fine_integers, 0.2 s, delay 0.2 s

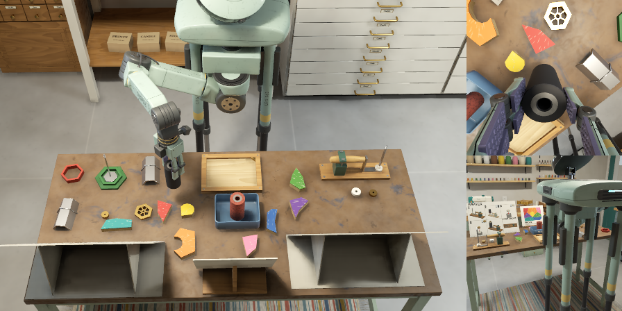R 579 -179 179, 0 -1 -100, -67 -74 1, 48. Base. Camera 1614 49 1551, -62 -2 -78, -4 100 1
57863,-17928,17939,29243,-11232,93,4840,0,0,0

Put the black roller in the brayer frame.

55675,-6655,19122,29512,-10661,0,4037,-16,-2,-1
